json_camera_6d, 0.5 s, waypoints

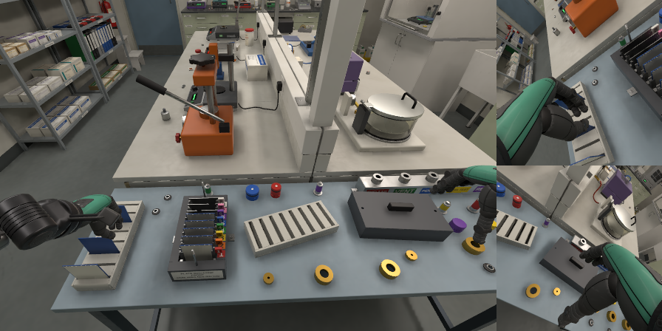R 411 89 464, -1 75 66, -4 -66 75, 96, tips 15 -12 123, 21 106 124, 4 106 125, -13 107 122, -28 104 102. L -318 150 553, -1 73 69, 7 69 -72, 9, tips 15 -35 124, 23 -58 126, 7 -59 125, -10 -40 66, -22 -40 58. Base. Head -2 41. Camera 649, 0 -75 -66
{"right": {"position": [0.411, 0.089, 0.464], "rotation": [-0.999, 0.019, -0.034, -0.038, -0.656, 0.753], "gripper": 0.096, "thumb": [0.015, -0.012, 0.123], "index": [0.021, 0.106, 0.124], "middle": [0.004, 0.106, 0.125], "ring": [-0.013, 0.107, 0.122], "little": [-0.028, 0.104, 0.102]}, "left": {"position": [-0.318, 0.150, 0.553], "rotation": [0.997, -0.046, 0.059, 0.074, 0.685, -0.725], "gripper": 0.009, "thumb": [0.015, -0.035, 0.124], "index": [0.023, -0.058, 0.126], "middle": [0.007, -0.059, 0.125], "ring": [-0.010, -0.040, 0.066], "little": [-0.022, -0.040, 0.058]}, "base": [0.000, 0.000, 0.000], "head": [-0.037, 0.716]}

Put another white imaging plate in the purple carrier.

{"right": {"position": [0.411, 0.089, 0.464], "rotation": [-0.999, 0.020, -0.033, -0.038, -0.656, 0.754], "gripper": 0.096, "thumb": [0.015, -0.012, 0.123], "index": [0.021, 0.106, 0.124], "middle": [0.004, 0.106, 0.125], "ring": [-0.013, 0.107, 0.122], "little": [-0.028, 0.104, 0.102]}, "left": {"position": [-0.406, 0.191, 0.524], "rotation": [0.999, -0.025, 0.043, 0.048, 0.667, -0.743], "gripper": 0.009, "thumb": [0.015, -0.035, 0.125], "index": [0.023, -0.058, 0.126], "middle": [0.007, -0.059, 0.125], "ring": [-0.010, -0.040, 0.066], "little": [-0.021, -0.039, 0.059]}, "base": [0.000, 0.000, 0.000], "head": [-0.037, 0.716]}
